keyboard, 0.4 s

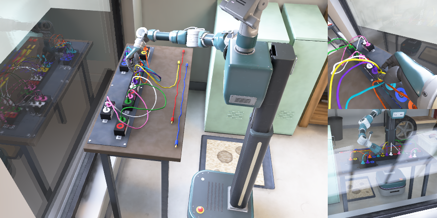R -157 1034 1409, 27 70 -67, -94 2 -35, 0, tips 15 37 125, 16 59 126, 6 45 63, -10 43 55, -22 42 51. Base. Camera 1120, 0 69 73, 100 0 0

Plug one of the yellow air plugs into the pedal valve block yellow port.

> f4 j1
